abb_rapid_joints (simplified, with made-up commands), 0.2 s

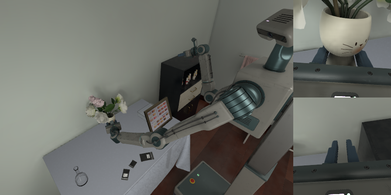R joints 40 -9 114 -3 -90 -4, 712 -178 1281, 90 8 -43, 8 -100 -2, 18. L joints 34 24 28 -53 40 63, 788 493 855, 95 -25 -17, -26 -97 0, 53. Torso joints 856. Camera -69 803 1715, 64 -50 -58, -62 -78 0
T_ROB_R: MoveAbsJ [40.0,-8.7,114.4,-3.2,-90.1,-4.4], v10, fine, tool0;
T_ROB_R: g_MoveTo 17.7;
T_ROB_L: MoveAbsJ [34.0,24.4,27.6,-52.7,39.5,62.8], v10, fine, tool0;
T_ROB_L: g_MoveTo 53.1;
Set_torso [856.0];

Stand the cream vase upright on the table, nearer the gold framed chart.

T_ROB_R: MoveAbsJ [40.0,-8.8,114.3,-3.2,-90.1,-4.4], v10, fine, tool0;
T_ROB_L: MoveAbsJ [34.4,24.3,26.7,-52.4,39.8,62.2], v20, fine, tool0;
T_ROB_L: g_MoveTo 84.1;
